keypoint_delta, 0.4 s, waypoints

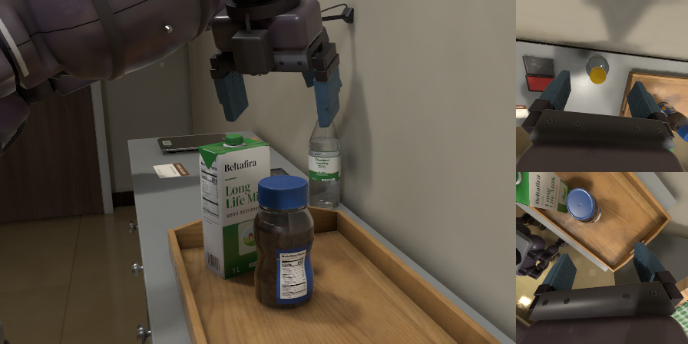R 21 89 562, 15 94 30, 90 -1 -43, 94. L 121 123 1060, 33 94 6, 19 0 -98, 92. Camera 380, -1 27 96, 100 2 0

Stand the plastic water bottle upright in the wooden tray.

R500500500 L506510504500499500499499500
